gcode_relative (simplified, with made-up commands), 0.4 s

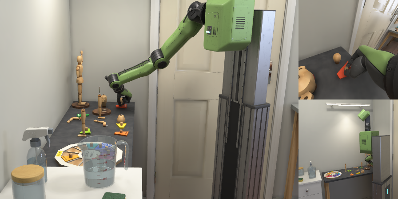R 290 -608 33, 2 -42 -91, -100 -8 1, 1, tips 15 34 124, 16 57 126, 6 43 68, -10 40 61. Base. Camera 1263 1342 651, -50 -83 -26, -86 51 2

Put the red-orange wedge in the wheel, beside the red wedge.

G91 G1 X-6.6 Y9.2 Z14.7 A-1.9 B1.1 C5.2 S0.0
M100 (middle) 0.1 0.2 -2.7
M100 (ring) 0.0 1.0 -2.8
